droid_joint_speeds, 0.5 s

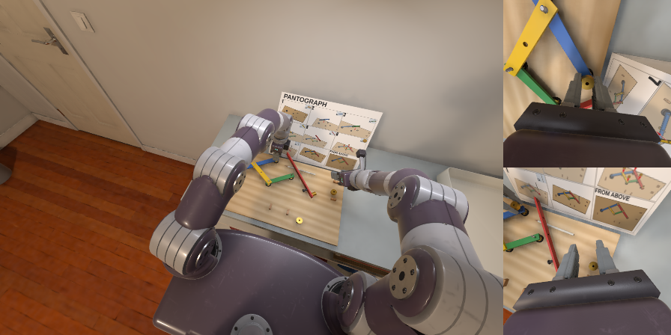R joints 9 8 89 50 86 23 63, 532 -173 123, 54 31 -79, 49 -87 0, 34. L joints -10 69 19 42 0 49 -82, 590 97 55, 0 0 -100, 100 -2 0, 23. Torso joints 760. Base. Head 19 57. Camera 10 22 842, 51 18 -84, 33 -95 0

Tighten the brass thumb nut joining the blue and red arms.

[0.00, 0.00, 0.00, 0.00, 0.00, 0.00, 0.00, 0.64, 0.00, 0.01, -0.02, 0.00, 0.00, 0.01, -2.07, 1.00, 0.000, 0.000, 0.000, 0.000, 0.00, 0.00]
